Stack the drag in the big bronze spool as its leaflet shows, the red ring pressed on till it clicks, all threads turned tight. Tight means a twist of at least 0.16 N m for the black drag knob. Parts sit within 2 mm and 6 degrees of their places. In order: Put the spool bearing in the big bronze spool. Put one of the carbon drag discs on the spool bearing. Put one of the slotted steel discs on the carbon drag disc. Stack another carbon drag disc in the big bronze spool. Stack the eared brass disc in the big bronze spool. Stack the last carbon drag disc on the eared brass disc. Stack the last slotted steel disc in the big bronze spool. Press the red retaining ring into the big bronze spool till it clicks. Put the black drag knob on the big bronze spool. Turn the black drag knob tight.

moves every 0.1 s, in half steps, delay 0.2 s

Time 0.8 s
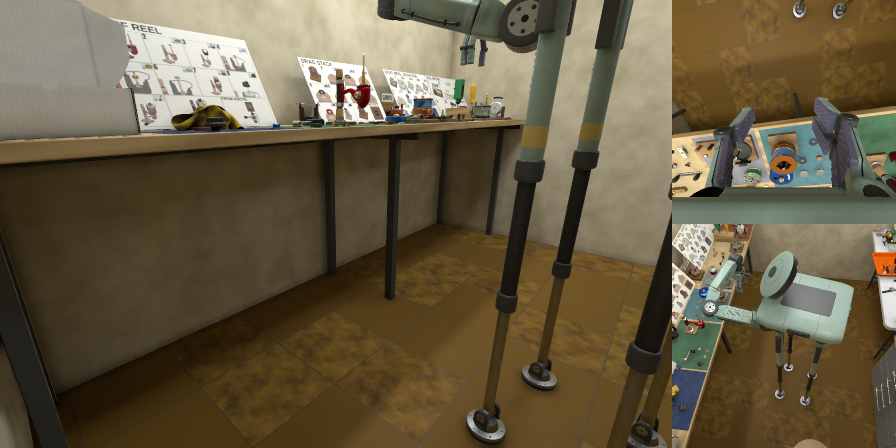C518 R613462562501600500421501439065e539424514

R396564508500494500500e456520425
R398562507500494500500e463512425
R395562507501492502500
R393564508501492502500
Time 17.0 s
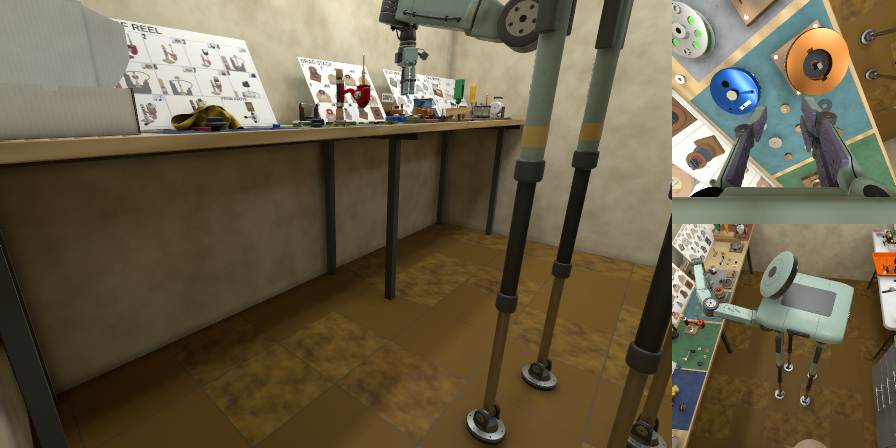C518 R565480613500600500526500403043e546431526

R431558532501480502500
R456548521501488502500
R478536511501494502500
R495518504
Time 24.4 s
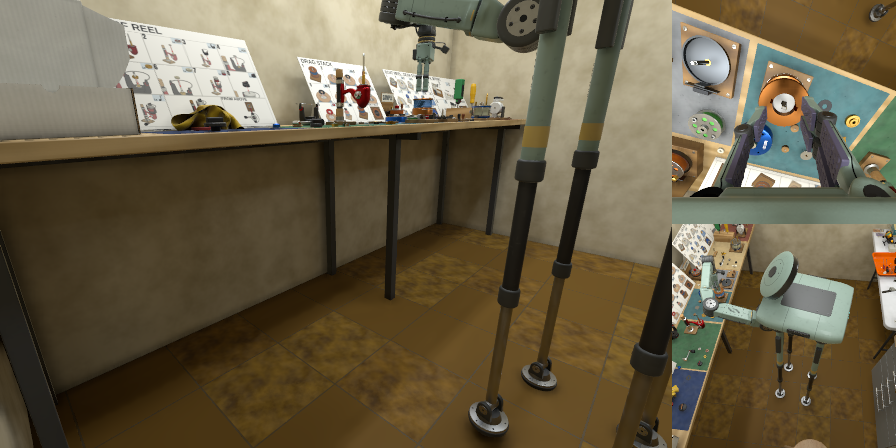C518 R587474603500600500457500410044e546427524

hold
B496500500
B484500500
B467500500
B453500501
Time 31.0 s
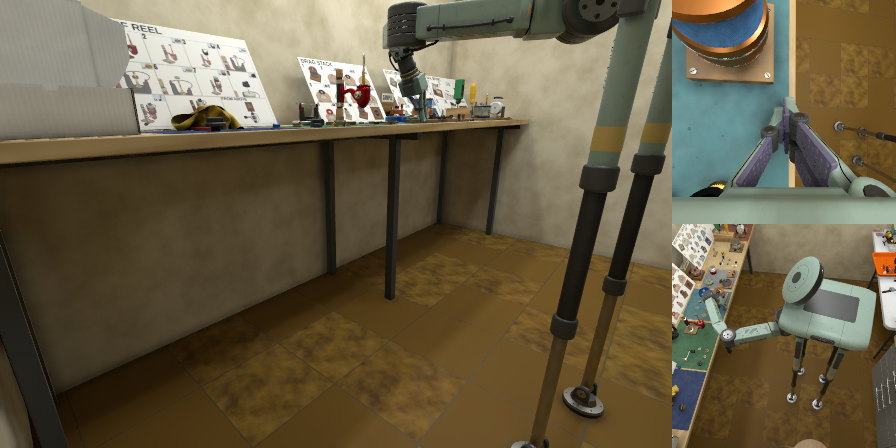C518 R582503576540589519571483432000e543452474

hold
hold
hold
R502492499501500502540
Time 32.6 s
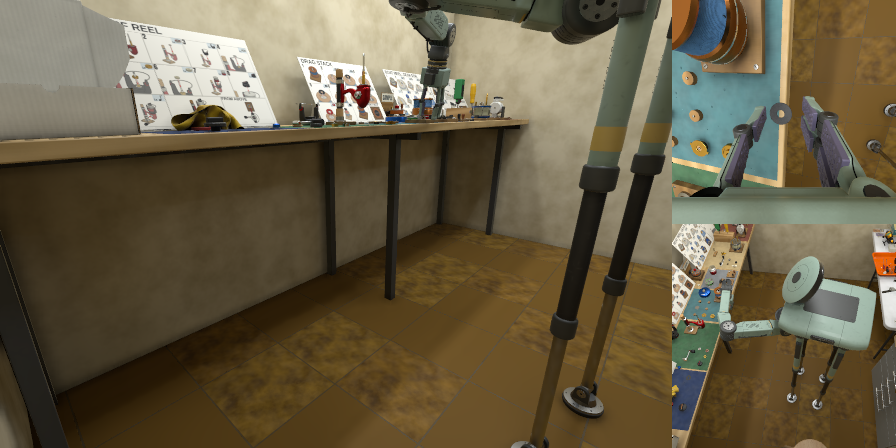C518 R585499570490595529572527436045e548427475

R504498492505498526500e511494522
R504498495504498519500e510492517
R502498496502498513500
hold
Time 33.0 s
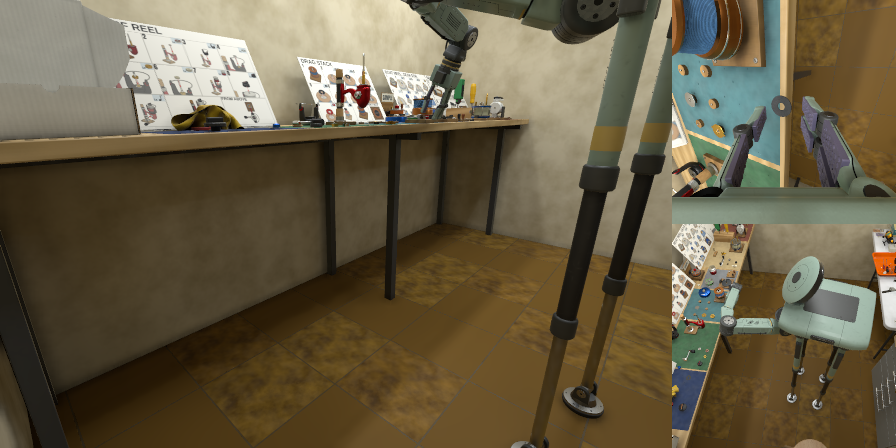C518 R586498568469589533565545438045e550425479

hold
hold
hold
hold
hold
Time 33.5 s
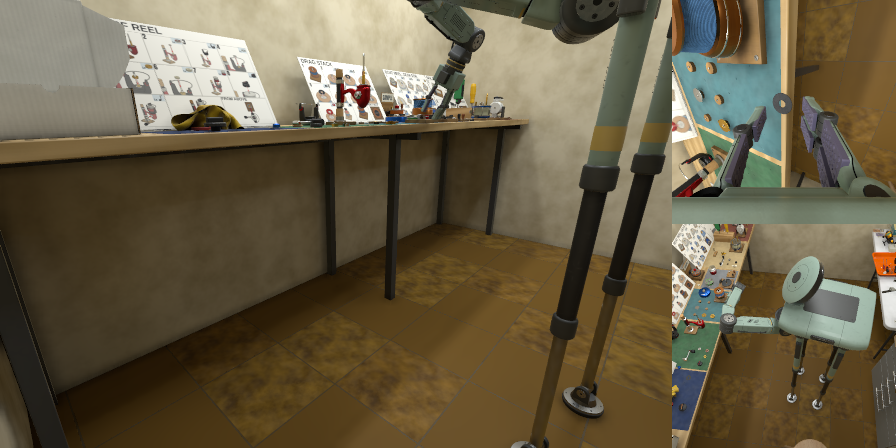C518 R586498567466588533564547439045e551424480

hold
R495512504
R493524508
R490534510
R490534510
R490530507
R493522508
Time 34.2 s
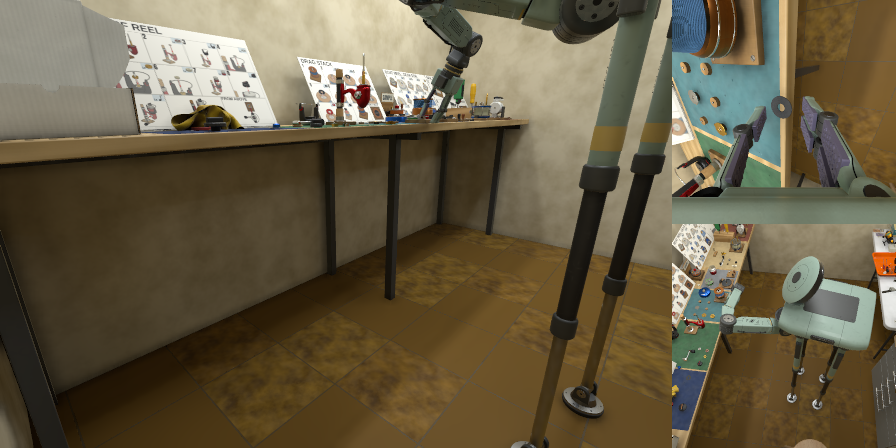C518 R585503569466588533564547439045e550428481

R495516506
R494512505
hold
hold
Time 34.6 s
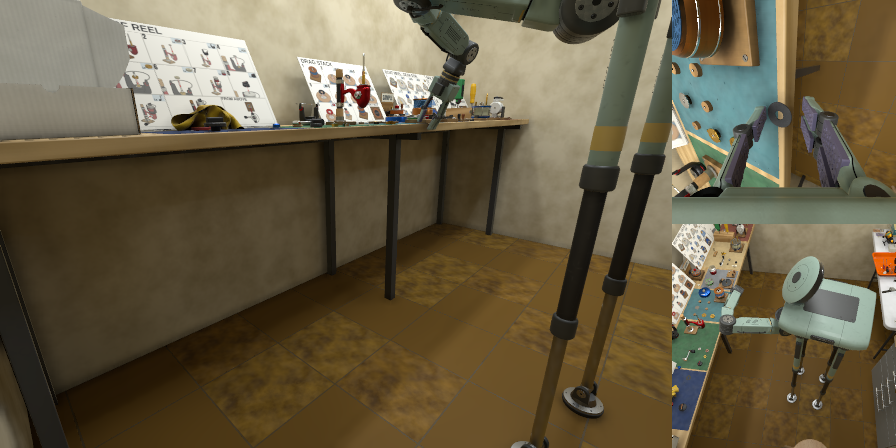C518 R583507570466588533564547439045e550430482

R500502500
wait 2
R503502498
R505502496
R508500494
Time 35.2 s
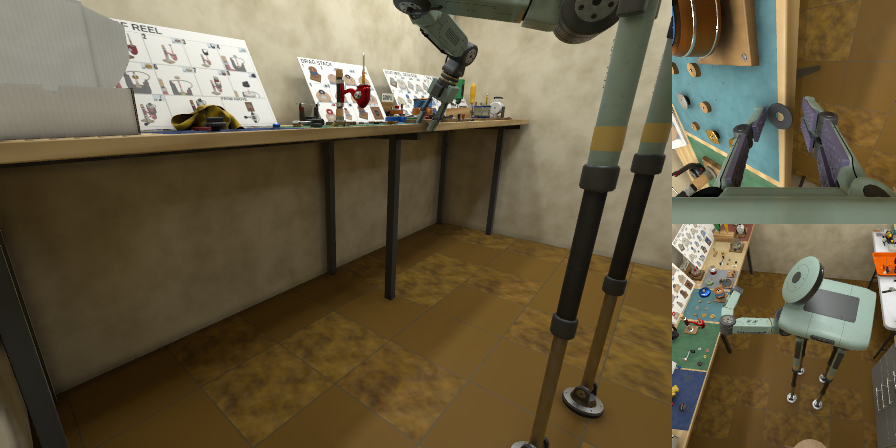C518 R583508571466588533564547439046e550430482

R508500494
hold
hold
hold
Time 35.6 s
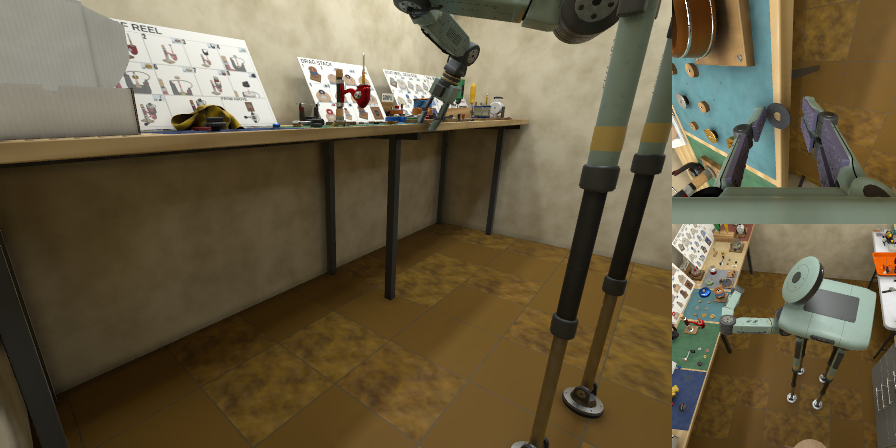C518 R584508570466588533564547439046e550430482

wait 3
R497498502
R495494504
R494490505
R495492504
R497496502
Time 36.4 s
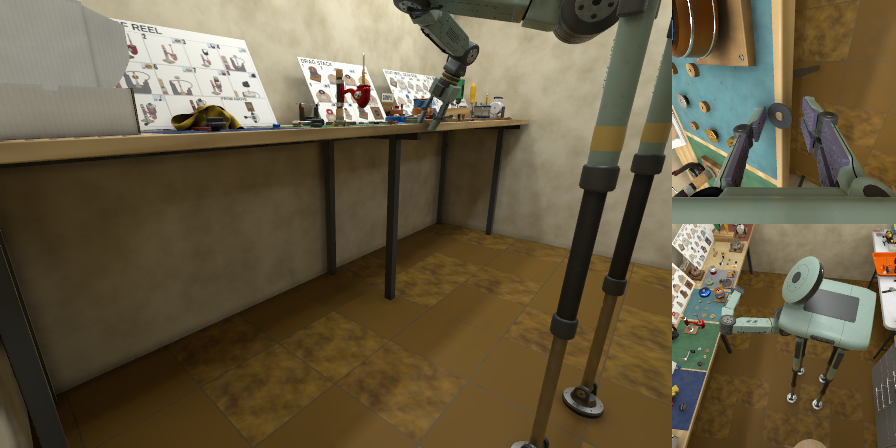C518 R584507570466588533564547439046e550429482

R498498501
hold
hold
R500500500500500500487
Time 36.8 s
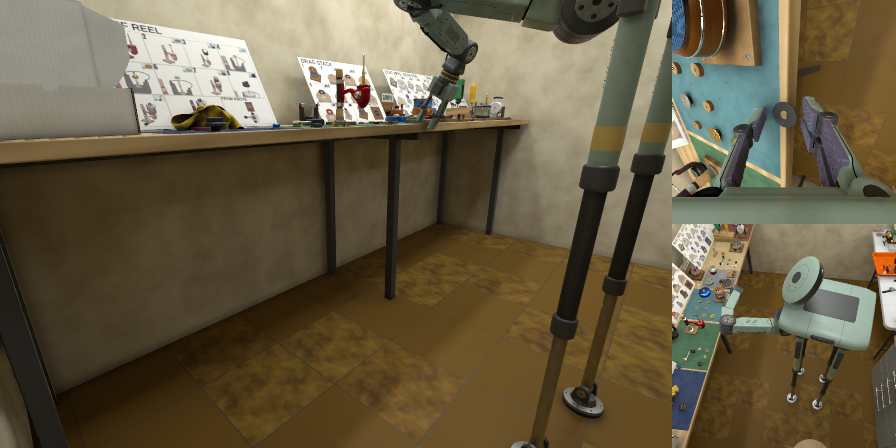C518 R583506570466588533564547439045e550429482

hold
hold
hold
hold
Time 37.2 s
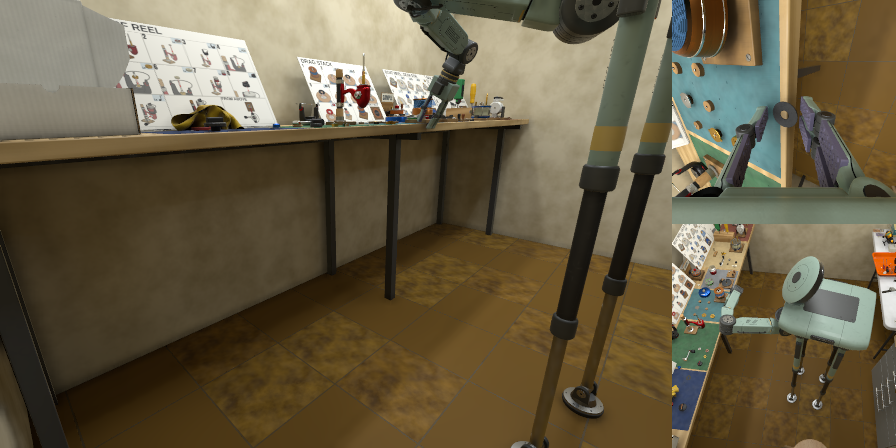C518 R583506570466588533564547439034e550429482

hold
R498502501
R497504502
R497506502
R497504502
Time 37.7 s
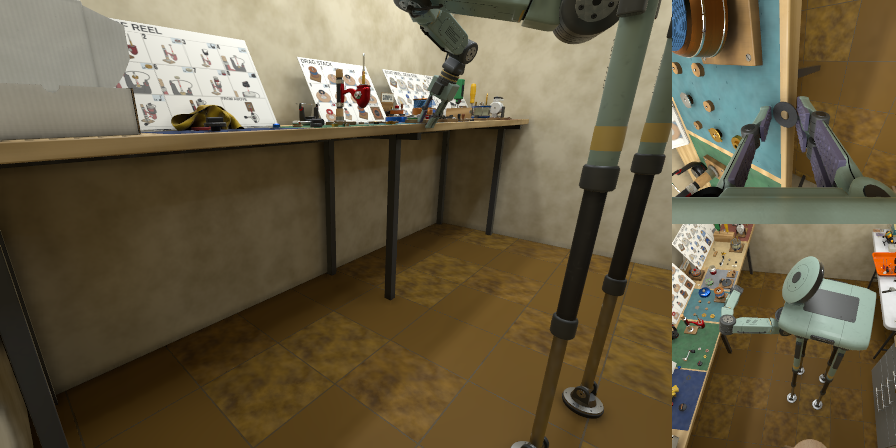C518 R583507571466588533564547439032e550429482

hold
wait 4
R503502498
R506502495
R507502492
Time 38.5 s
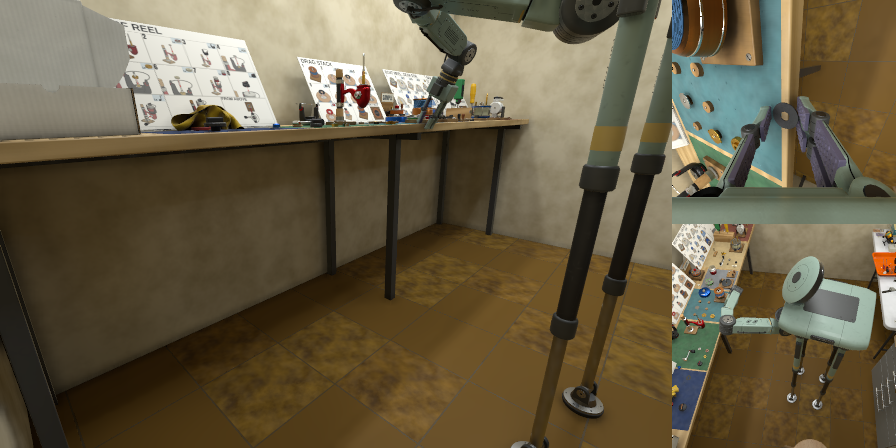C518 R582507571466588533564547439033e550430482

R507500492
R507500492
R508500494
R508500494
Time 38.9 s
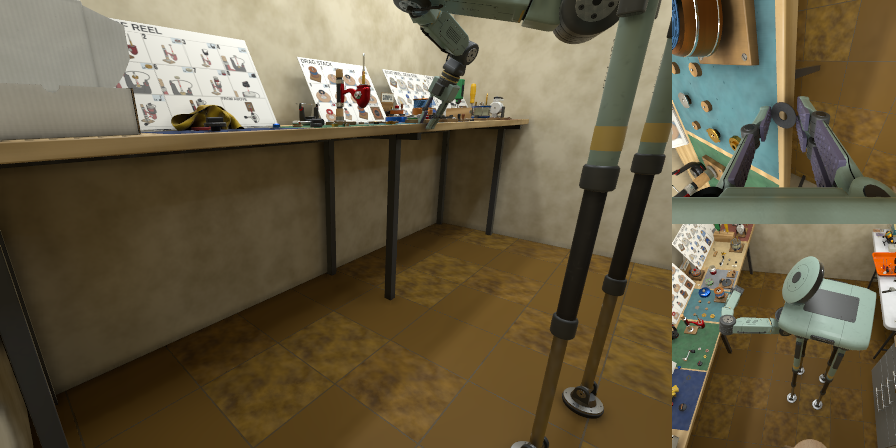C518 R584507570466588533564547439033e550429481

R506500495
hold
hold
hold
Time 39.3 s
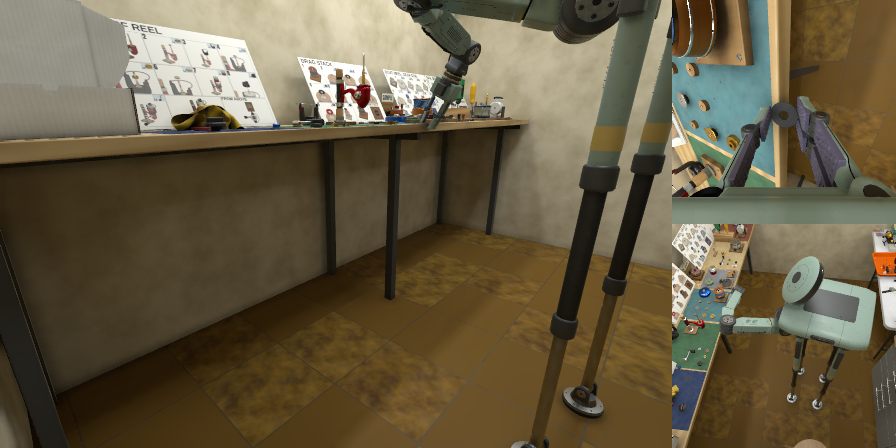C518 R585507569466588533564547439033e550429481

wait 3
R500502500500500500497
hold
R500502500500500500497
hold
hold
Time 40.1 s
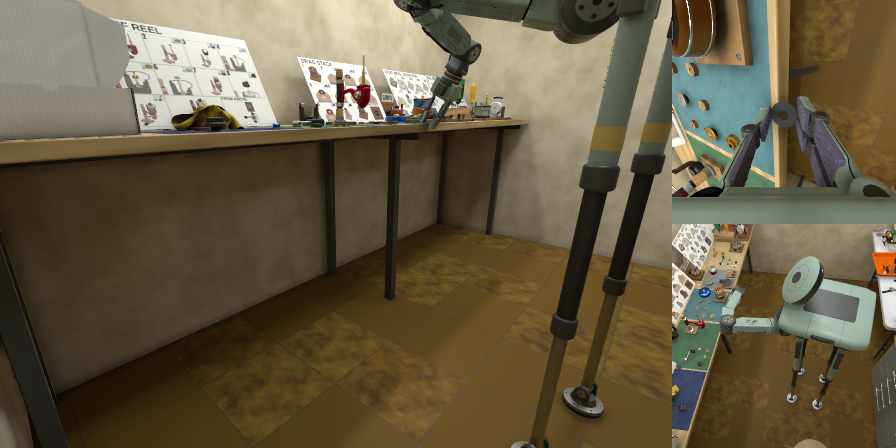C518 R585507569466588533564547439032e550429482

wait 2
R502492499
R502482499
R500472500499498498500
R498464501496494495500
R498450511494486489500
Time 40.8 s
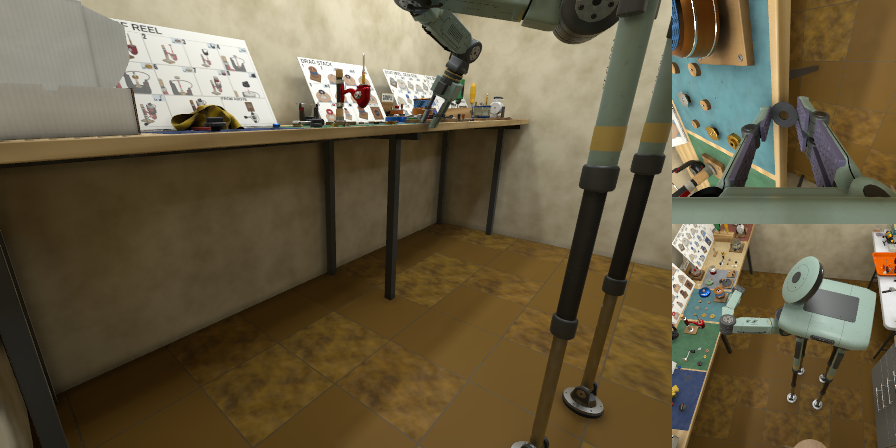C518 R585505568466588533564547439032e550427481

R500438523492478483500
R503434538490472480500
R504438545490472480500
R504440552490472480500
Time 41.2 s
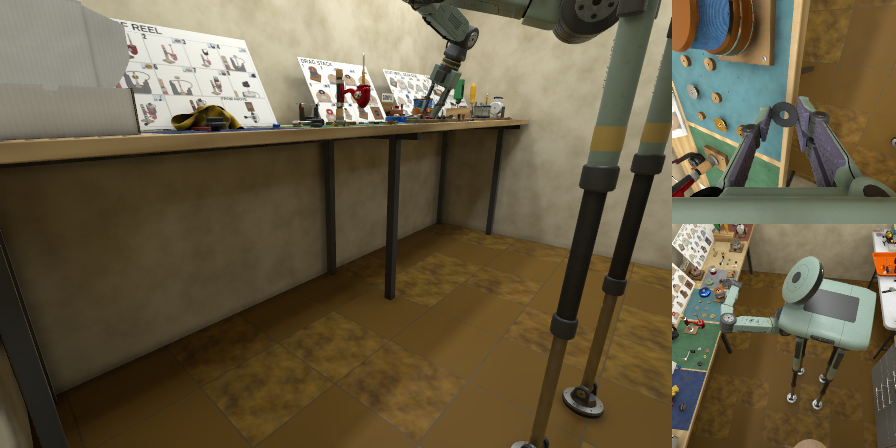C518 R585494571471592525574538445032e553424483

R502444556490472480500
R503448558490472480500
R503452560490472480500
R503462568490472480500
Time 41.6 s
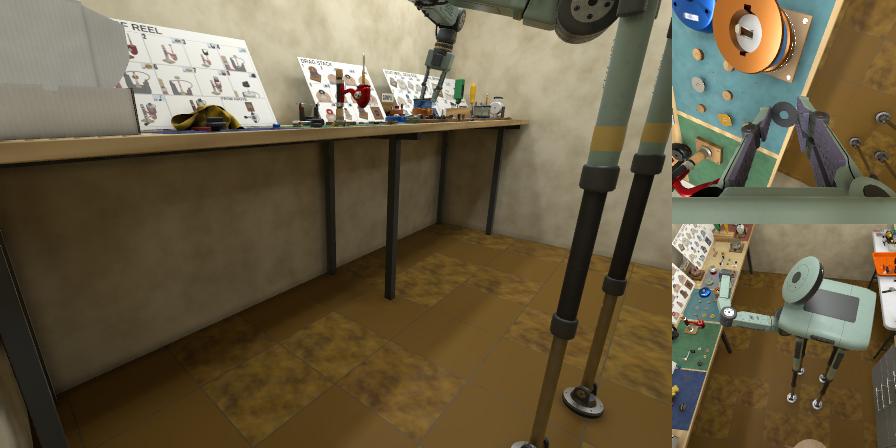C518 R586482582481597513589522459032e560424494

R501474572491472482500
R502490569492474483500
R501502557494478485500
R500512540496486491500
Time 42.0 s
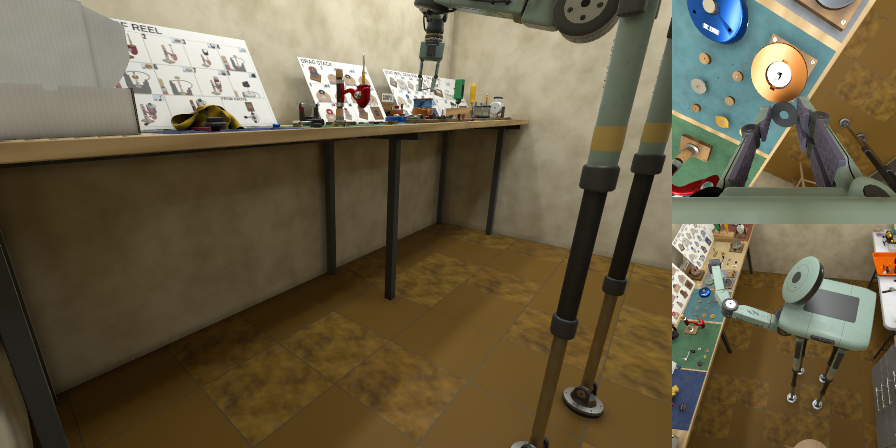C518 R586475596494600502597506477032e572426509

R500516523500494497500
R499512508
hold
hold
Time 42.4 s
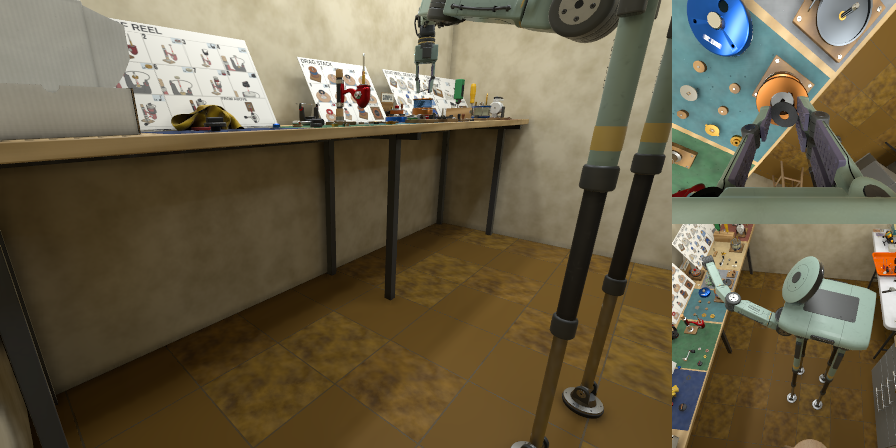C518 R587477603501600500599499485032e578430514

hold
hold
hold
hold
hold
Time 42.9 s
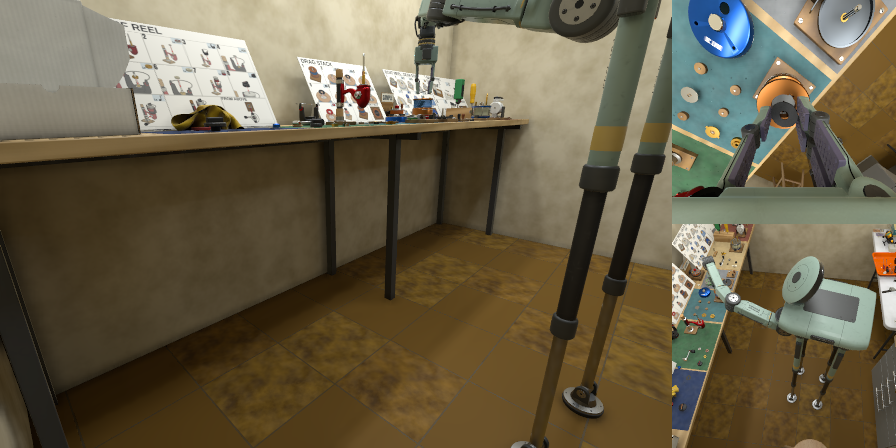C518 R587477603500600500599500485032e578430514

R498504501
R498510504
R500514503
R500516500
R499514498
R498512501
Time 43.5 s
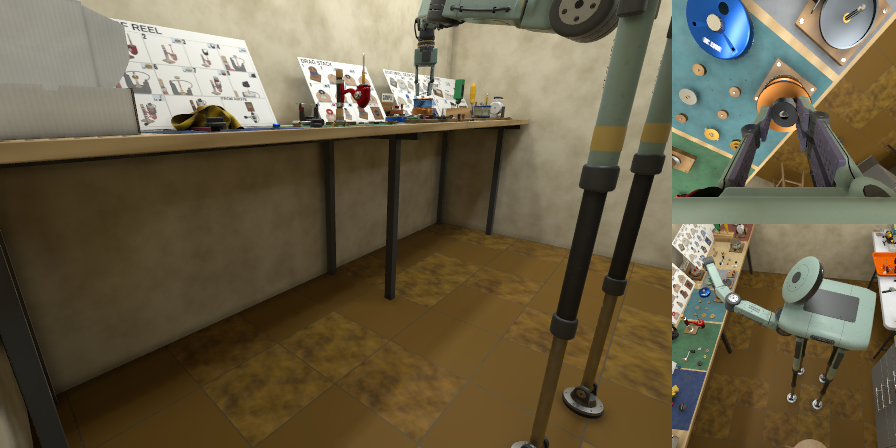C518 R587479604500600500599500485032e578431514

R500508500
hold
hold
hold
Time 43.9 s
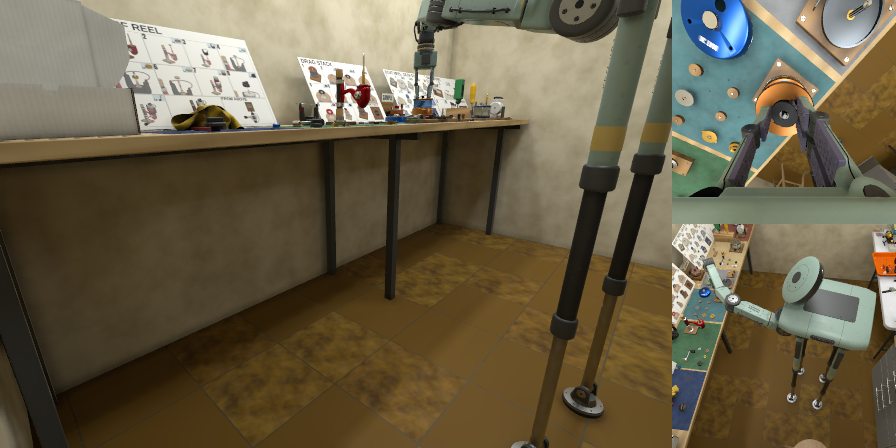C518 R586481603500600500599500485032e577432514

R501500502500500500511
hold
hold
hold
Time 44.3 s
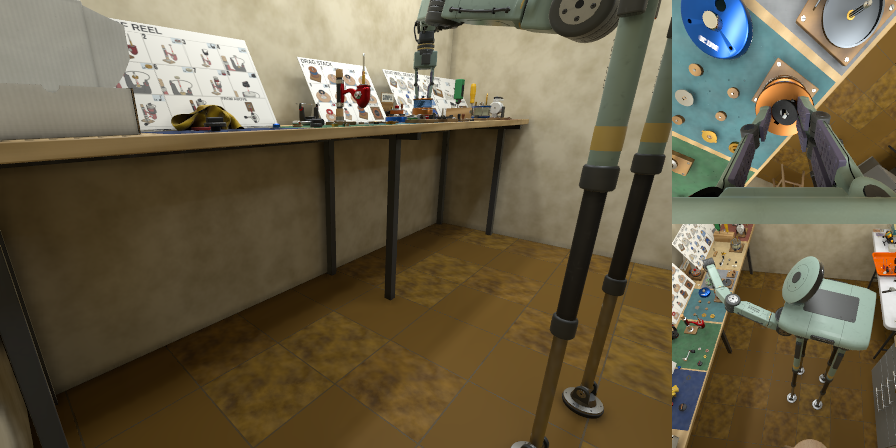C518 R586481604500600500599500485039e577432514

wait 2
R499482498500498500500
R492466496500494500500
R464466485500488500500
R431484472500480500500
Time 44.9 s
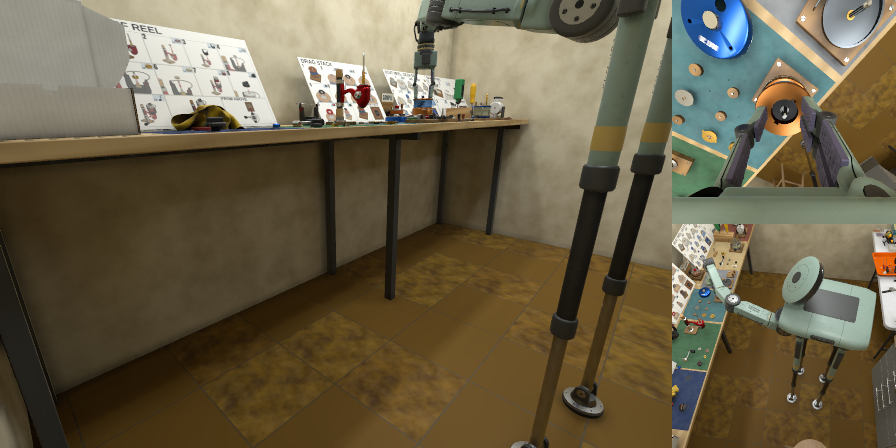C518 R586479603500600500599500486043e578430514

R407510463500476500500
R400528460500474500500
R403540461499476498500
R401542459500474500500
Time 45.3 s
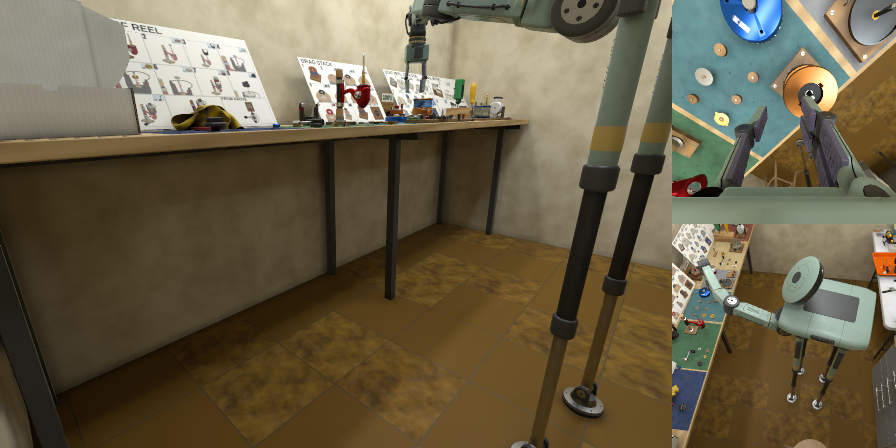C518 R572477598500600500600500500043e569430507

R403544461500474500500
R405546461498476501500
R416544466498478501500
R429544469500480500500
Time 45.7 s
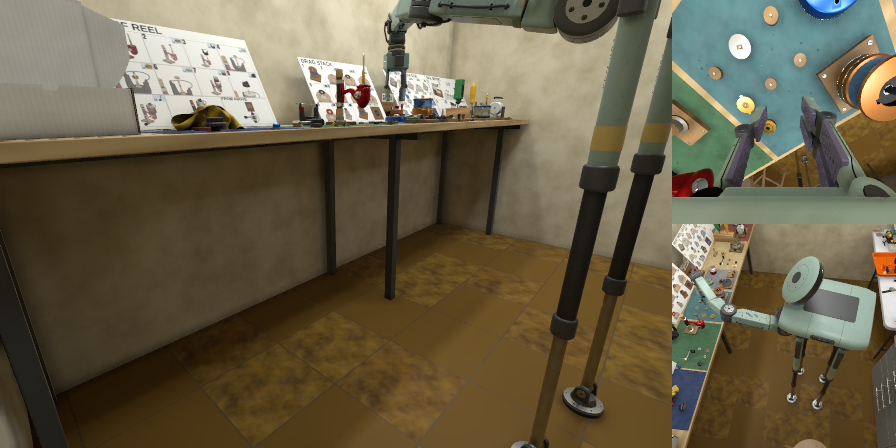C518 R552486589500600500598500518043e560434499

R456534481
R478526491500496500500
R494514499
R500506500
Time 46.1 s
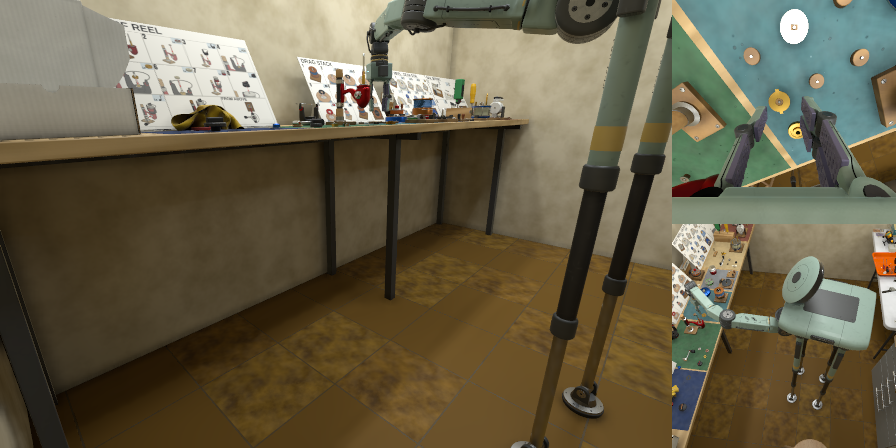C518 R539494584501600500596499529043e556438496

hold
hold
R500500500
hold
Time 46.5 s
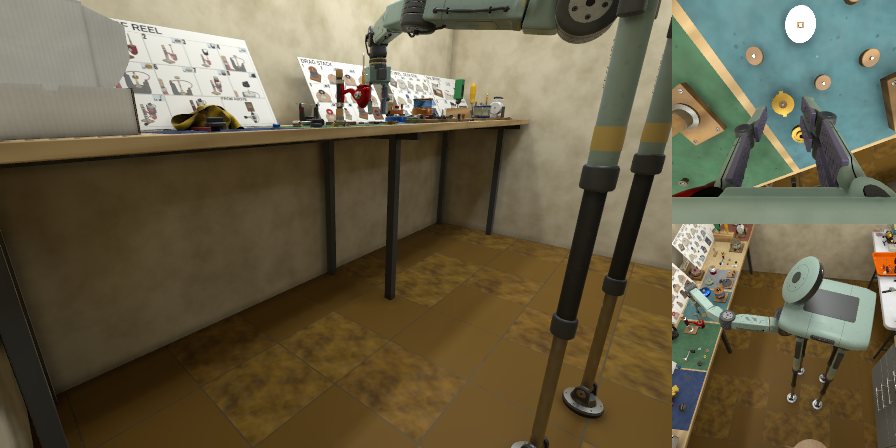C518 R539496584500600500596500529043e556438496

hold
R498510501
R497522500
R497528500
R497528500
R498524501501500502500
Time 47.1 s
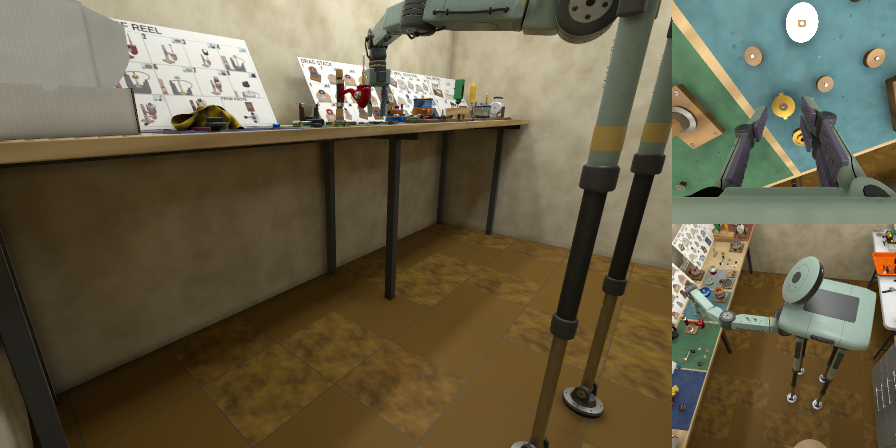C518 R539499584500600500596500529043e556440496

R500520500
hold
hold
hold
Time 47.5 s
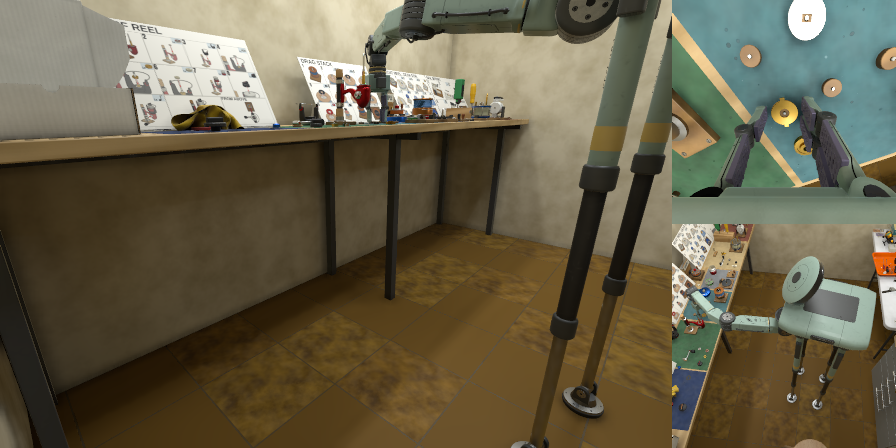C518 R538503584500600500596500529043e555442495

hold
hold
R500500503
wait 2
R500500500
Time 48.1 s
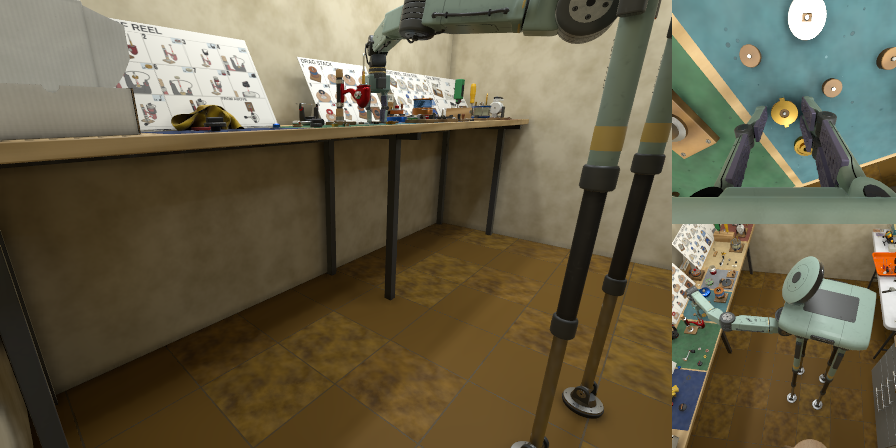C518 R538503584500600500596500529043e556442496

hold
hold
R500500500500500500487
hold
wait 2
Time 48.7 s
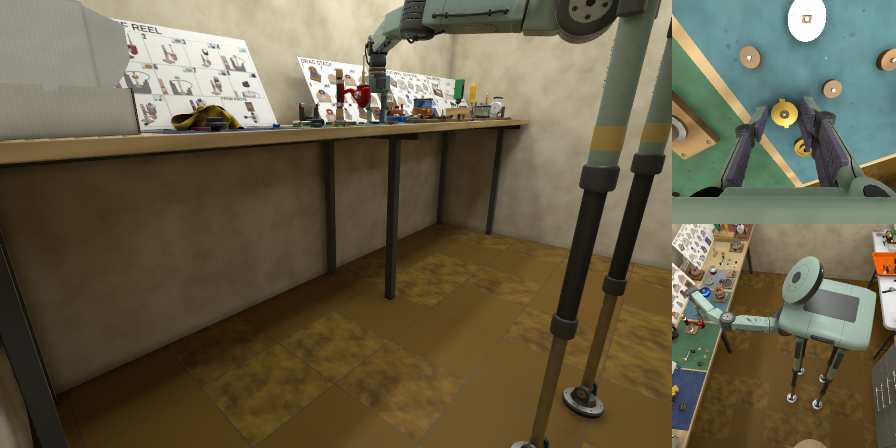C518 R538503584500600500596500529036e556442496

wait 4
R500490500
R500482500
R504472502500504500500
R514468505500508500500
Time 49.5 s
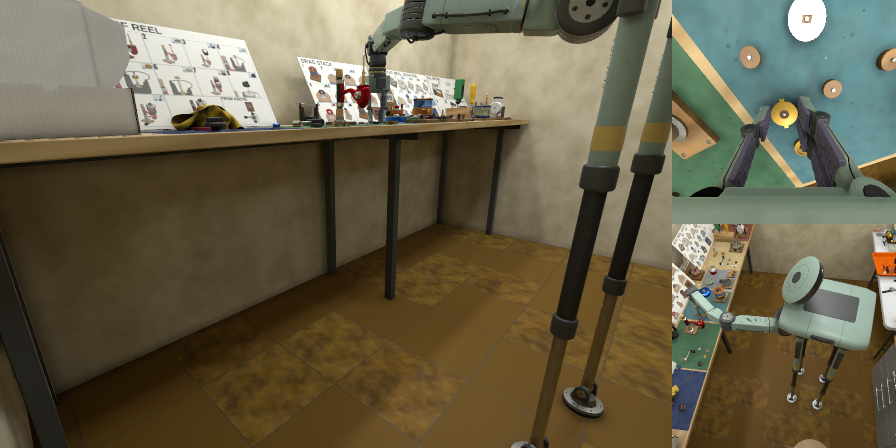C518 R538501585500600500596500529033e556441496

R528464511500520500500
R542462516500534500500
R550462520498542501500
R554464522497542500500
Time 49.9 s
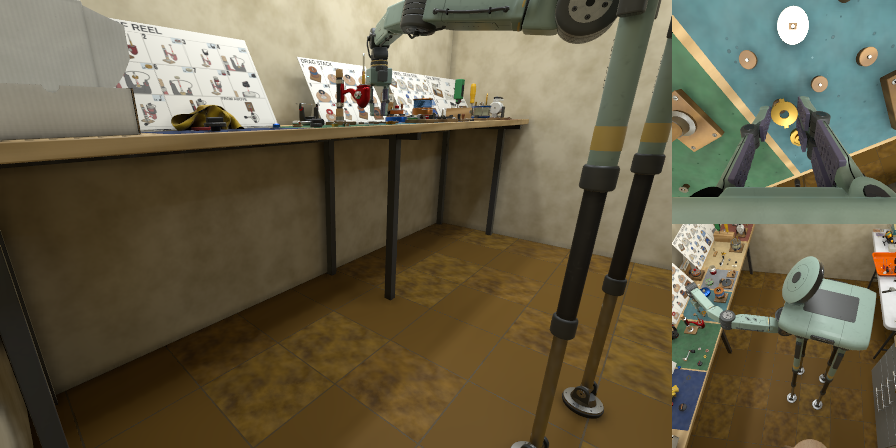C518 R542495586500600501598500519033e558437497

R555466523499542498500
R554466522500542500500
R554466522500542500500
R557468522500542500500
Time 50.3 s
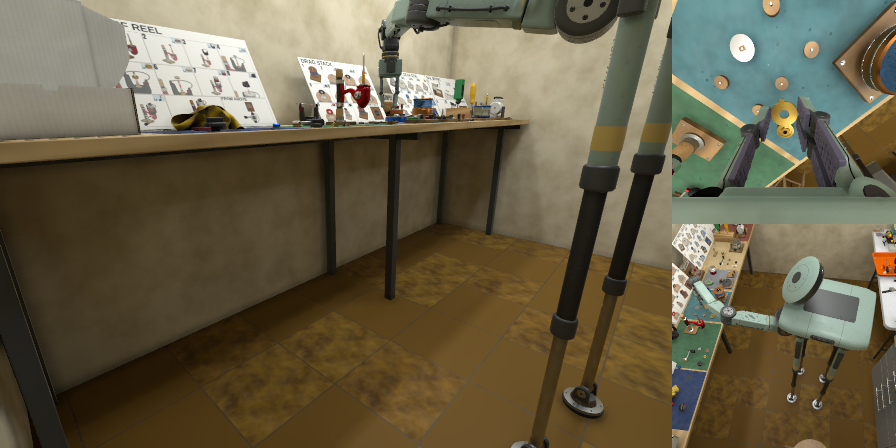C518 R553488591500600500599500488033e562434501

R558468524499542498500
R557470522500542500500
R557472522500542500500
R558474524500542500500
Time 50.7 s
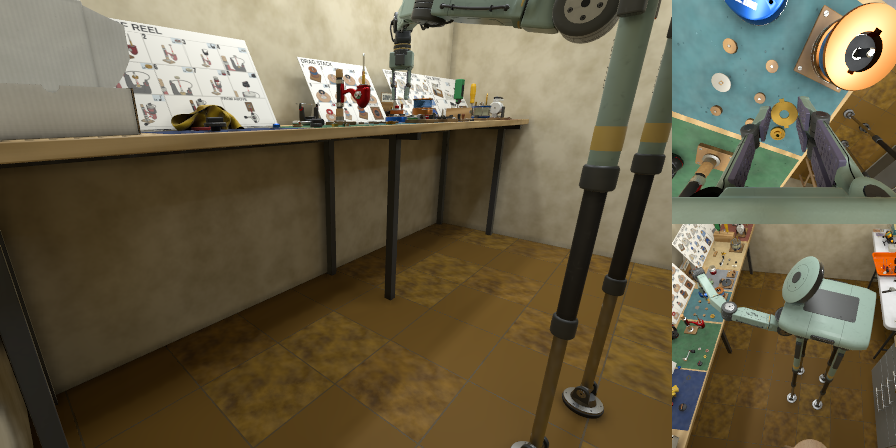C518 R565481595500600500591500460033e568431507

R559478525500542500500
R559484525500542500500
R556492521500538500500
R549500518500532500500
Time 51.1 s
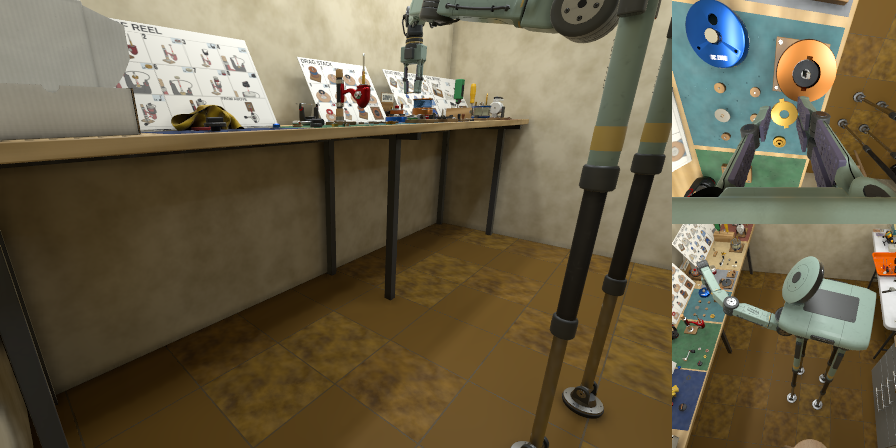C518 R577476600499600500575500434033e575430512

R534510515502520499500
R519516508502508499500
R507512502
hold
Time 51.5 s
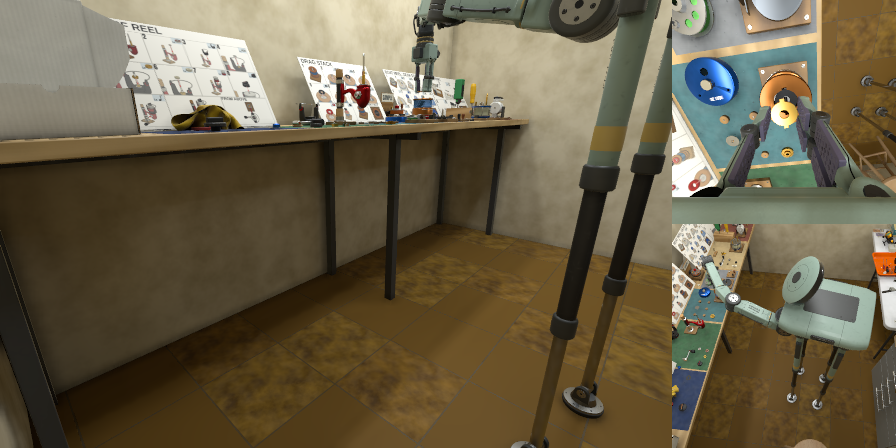C518 R586476604500600500561500421033e578431515

hold
hold
R500502500
hold
hold
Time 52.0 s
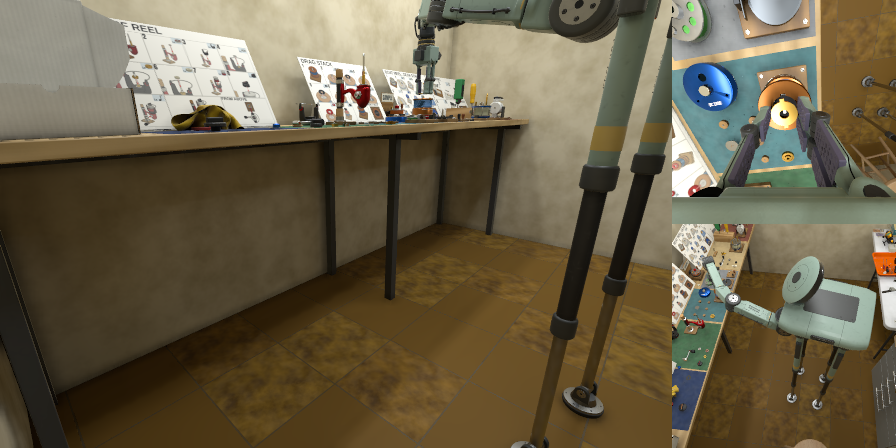C518 R586477604500600500561500420033e578431515

hold
R500506500500502500500
R502512499
R500518500
R500516500
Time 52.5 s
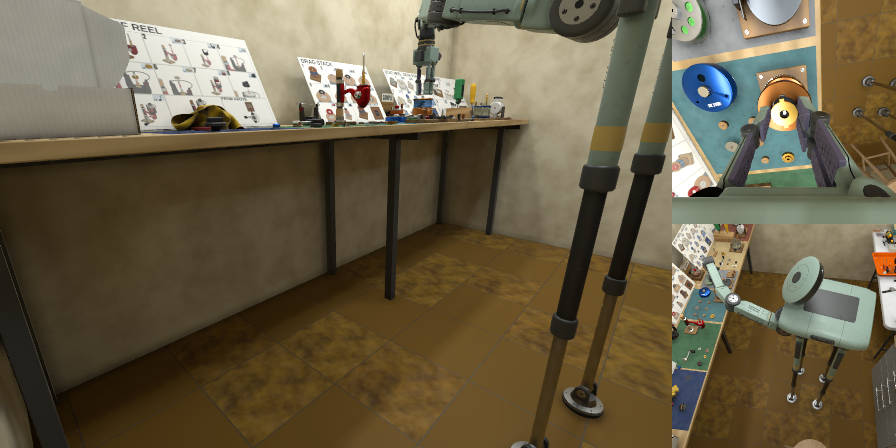C518 R587479604500600500560500420033e578432515

R500510500
hold
hold
hold
